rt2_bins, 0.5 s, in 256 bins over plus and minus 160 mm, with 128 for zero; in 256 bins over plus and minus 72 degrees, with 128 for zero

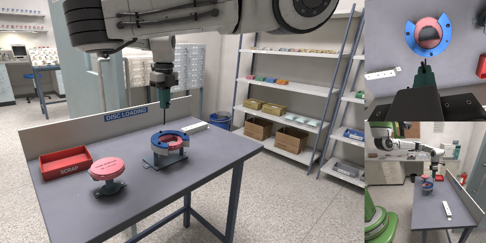R 746 -6 210, 0 0 -100, 0 100 0, 4. Base. Camera 123 438 441, 71 -61 -36, -64 -76 2

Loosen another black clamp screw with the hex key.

0 125 143 120 128 128 127 255 128 128 128
